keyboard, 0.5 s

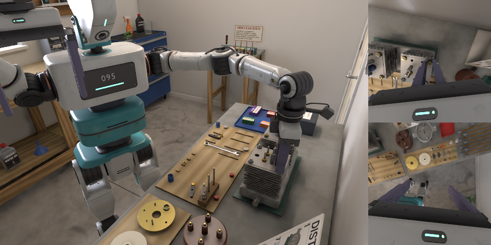R -289 192 448, 0 100 0, -84 0 -55, 128. L 265 486 557, 0 100 0, -25 0 -97, 21. Base. Camera 652, -2 50 87, 100 5 0

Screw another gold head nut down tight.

L> s1 q62
